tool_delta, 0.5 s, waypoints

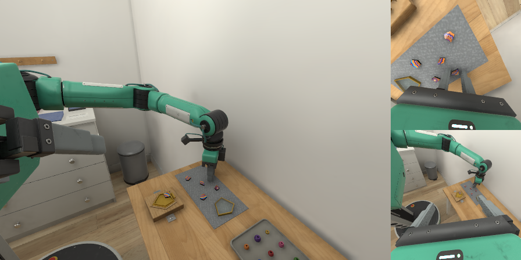R -167 117 159, 9 58 81, 96 -27 9, 110. L 57 436 505, 0 100 0, 25 0 97, 27. Camera 453, 0 45 89, 100 0 0

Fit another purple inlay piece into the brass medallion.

R500500500500500500500 L501500501500500500494
